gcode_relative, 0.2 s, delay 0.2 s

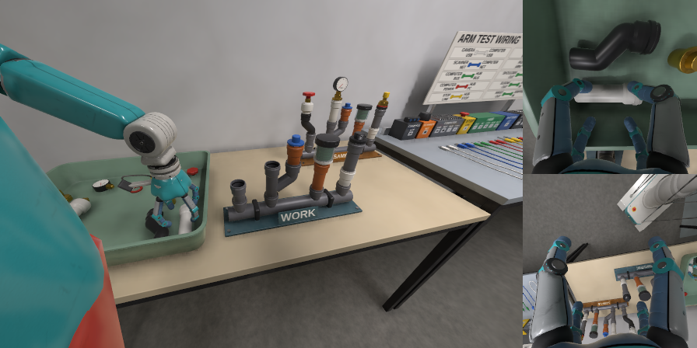R 487 -99 463, 0 0 -100, 0 100 0, 126, tips 0 -73 123, 72 0 123, 0 72 123, -72 0 123. L 239 435 65, 2 4 -100, -24 97 3, 67, tips 0 41 123, 40 0 123, 0 -40 123, -40 0 123. Base. Head 43 33. Camera 141 61 397, 61 57 -55, 68 -73 0

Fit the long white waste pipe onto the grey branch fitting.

T2 G91 G1 X0.3 Y-0.5 Z-11.1 A0.0 B0.0 C0.0 S68.1
